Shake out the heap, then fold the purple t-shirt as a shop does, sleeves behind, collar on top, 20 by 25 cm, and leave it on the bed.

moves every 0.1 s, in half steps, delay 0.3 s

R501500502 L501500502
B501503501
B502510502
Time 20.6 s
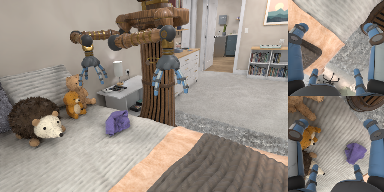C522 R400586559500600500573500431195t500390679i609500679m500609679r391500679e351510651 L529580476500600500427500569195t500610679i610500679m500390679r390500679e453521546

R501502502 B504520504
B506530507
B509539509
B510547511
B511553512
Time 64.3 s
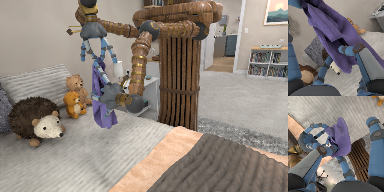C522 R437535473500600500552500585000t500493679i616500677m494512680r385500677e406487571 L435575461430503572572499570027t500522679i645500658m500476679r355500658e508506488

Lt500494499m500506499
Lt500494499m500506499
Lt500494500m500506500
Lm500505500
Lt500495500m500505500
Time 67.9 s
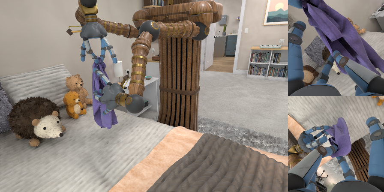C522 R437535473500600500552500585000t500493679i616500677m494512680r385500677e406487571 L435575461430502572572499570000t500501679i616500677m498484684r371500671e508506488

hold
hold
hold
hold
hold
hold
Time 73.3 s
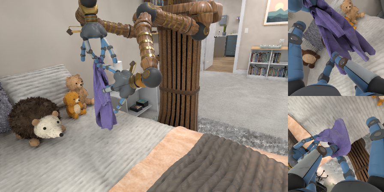C522 R437535473500600500552500585000t500493679i616500677m494512680r385500677e406487571 L448568452421529555558502582000t500496677i616500677m492484683r371500671e505485497

Rt500476501i516500489m506524502r480500486
Rt500483501i512500491r487500490
Rt500495500m501508501
Rm500501500r495500496
Rm500499500
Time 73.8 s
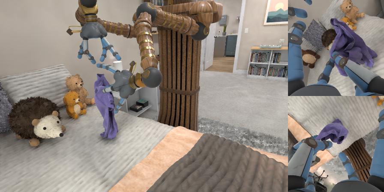C522 R437535473500600500552500585041t500469679i640500662m500530678r358500661e406486571 L448568452421529555558502582000t500496677i616500677m492484683r371500671e505485497

hold
Rt500501500
hold
hold
Ri502500498
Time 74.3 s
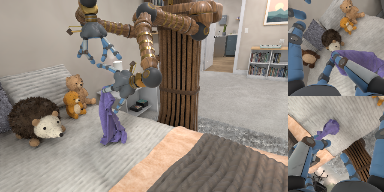C522 R437535473500600500552500585047t500467679i645500659m500533679r354500658e406486571 L449568451421529555558502582000t500496677i616500677m492484683r371500671e505485497

hold
hold
hold
hold
hold
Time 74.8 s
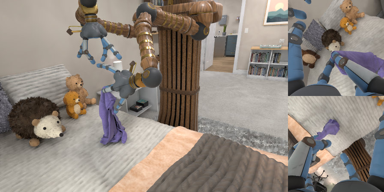C522 R437535473500600500552500585046t500467679i644500659m500533679r354500658e406486571 L448568451421529555558502582000t500496677i616500677m492484683r371500671e505485497

hold
hold
hold
hold
hold
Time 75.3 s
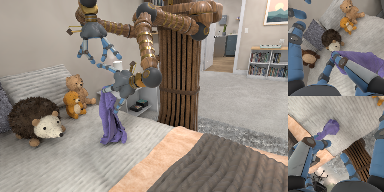C522 R437535473500600500552500585046t500467679i644500659m500533679r354500658e406486571 L448568451421529555558502582000t500496677i616500677m492484683r371500671e505485497

hold
hold
hold
hold
hold
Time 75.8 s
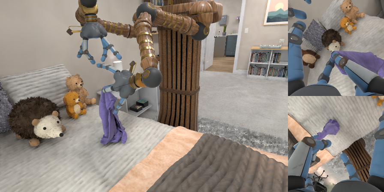C522 R437535473500600500552500585046t500467679i644500659m500533679r354500658e406486571 L448568452421529555558502582000t500496677i616500677m492484683r371500671e505485497

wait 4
R493496512500502500500 L507490500498500497500
R485492524500504500500 L512478497496502493500
R476488535500508500500 L518464495493502490500e508466509
R469486544500512500500e483494535 L522456493491502487500
R463486553500514500500e479490548 L522446493489502483500
R458486559500516500500e476492554 L521440496488502482500
R457490562499518498500e476496557 L518436502488500482500e496458541
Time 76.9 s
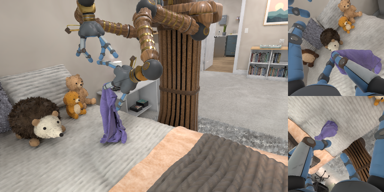C522 R432533479500600500556500583046t500467679i644500659m500533679r354500658e403486575 L451562450424536554558501581000t500496677i616500677m492485683r371500671e506480499

R459496561498520497500e474502563 L513434506489498483500e485470553
R461500557493518493500e472514569 L509434511490494485500e488470554
R464504555487516487500e470526578 L508434512491492487500e499460549
R468510553484516487500e471536582 L509434511491492487500e499464546
R471512550482516488500e475540582 L511432509493492486500e491482547
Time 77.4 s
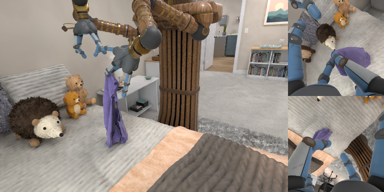C522 R420530495501600497569501572046t500467679i644500659m500533679r354500658e396485593 L456545450431554548557500582000t500496677i616500677m491485683r371500671e504467510

R474518548484516487500e479544581 L511434509494492487500m511551458e486492548
R474522548484518487500 L509434511494492487500e482504545
R478526546484516487500 L511434509491492487500m517544463e479512545
R479528545484516487500 L509436511492492488500t500482486m519528476e484510537
R483530540485514488500 L509442511495494489500m520525479e489510527
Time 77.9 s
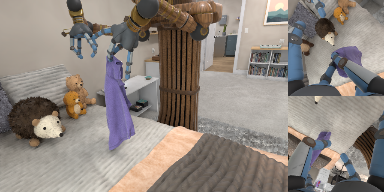C522 R411534508512597480580502560046t500467679i644500659m500533679r354500658e388495619 L458526452435566538550499587000t500489673i616500677m481501673r371500671e502459526

R489528531487512492500 L510450508496494491500e488514518
R494524523490510492500 L508462504496496493500e489516509
R497518517494508494500 L507474503498498497500e493512504
R500510507 L507488503499498498500
L506496501500500500500t500485488
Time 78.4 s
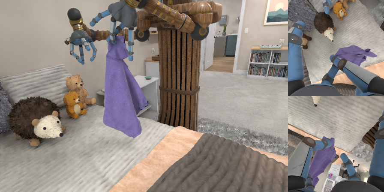C522 R406541519518592464588501548046t500467679i644500659m500533679r354500658e386510640 L460510454441575529543500590000t500486671i616500677m480508667r371500671e498461538

R506500501500500500500
hold
hold
hold
hold
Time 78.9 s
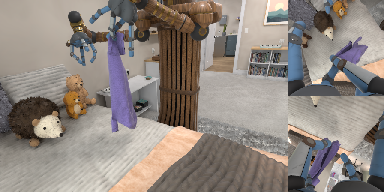C522 R405543520519591462589500545046t500467679i644500659m500533679r354500658e386514645 L460508455442577527542500591000t500485671i616500677m480508667r371500671e497462539

hold
hold
hold
R504502499
L504502499
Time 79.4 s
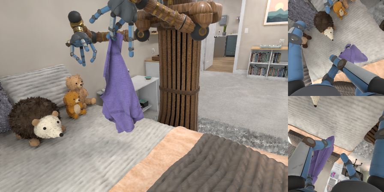C522 R405543520519591462589500545046t500467679i644500659m500533679r354500658e386514645 L460507455442576528543500590000t500485671i616500677m480508667r371500671e497462539

hold
L506500501
L506500501
R503500501
hold
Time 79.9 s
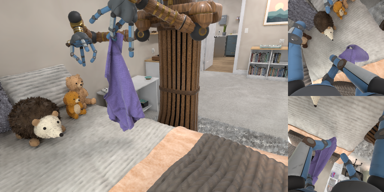C522 R405543520519591462589500545046t500467679i644500659m500533679r354500658e386514645 L460508454442576528543500590000t500485671i616500677m480508667r371500671e497462539

hold
hold
hold
hold
hold
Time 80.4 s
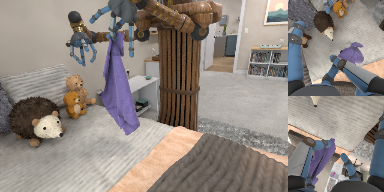C522 R405543520519591462589500545046t500467679i644500659m500533679r354500658e386514645 L460508455442576528543500590000t500485671i616500677m480508667r371500671e497462539

hold
hold
hold
hold
hold
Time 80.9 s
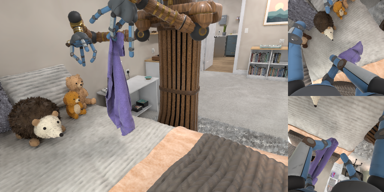C522 R405543520519591462589500545046t500467679i644500659m500533679r354500658e386514645 L460508455442576528543500590000t500485671i616500677m480508667r371500671e497462539

hold
hold
hold
hold
hold
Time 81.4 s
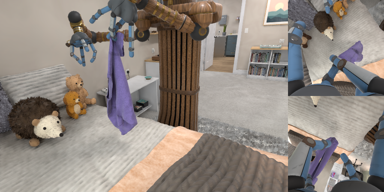C522 R405543520519591462589500545046t500467679i644500659m500533679r354500658e386514645 L460508455442576528543500590000t500485671i616500677m480508667r371500671e497462539

hold
hold
hold
hold
hold
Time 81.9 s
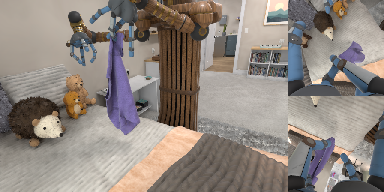C522 R405543520519591462589500545046t500467679i644500659m500533679r354500658e386514645 L460508455442576528543500590000t500485671i616500677m480508667r371500671e497462539

hold
hold
hold
hold
hold
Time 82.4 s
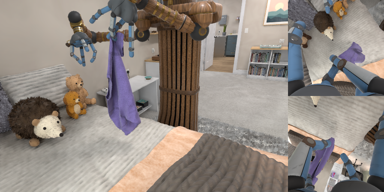C522 R405543520519591462589500545046t500467679i644500659m500533679r354500658e386514645 L460508455442576528543500590000t500485671i616500677m480508667r371500671e497462539

hold
hold
hold
hold
hold
